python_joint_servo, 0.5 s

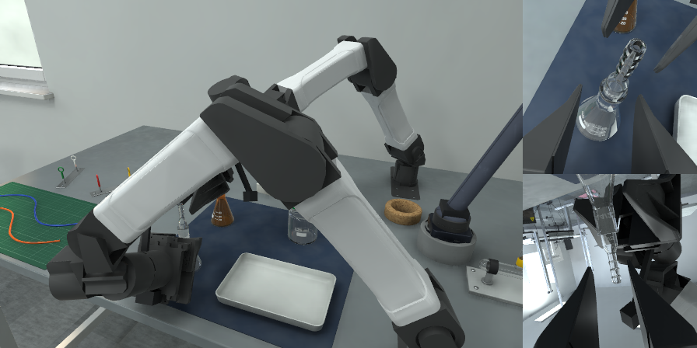R joints 46 38 77 0 73 -8, 462 184 125, 39 83 -40, -91 42 0, 32. L joints -10 40 90 61 35 79, 465 204 64, 4 -83 -56, -100 -6 2, 50. Camera 177 657 441, 27 -86 -43, -95 -30 0
right.servo_j([0.806, 0.659, 1.344, -0.004, 1.268, -0.134])
right.gripper.move(0.032)
left.servo_j([-0.173, 0.693, 1.571, 1.057, 0.607, 1.374])
left.gripper.move(0.050)

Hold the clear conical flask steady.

right.servo_j([0.806, 0.662, 1.334, 0.020, 1.272, -0.134])
left.servo_j([-0.172, 0.687, 1.578, 1.021, 0.603, 1.393])
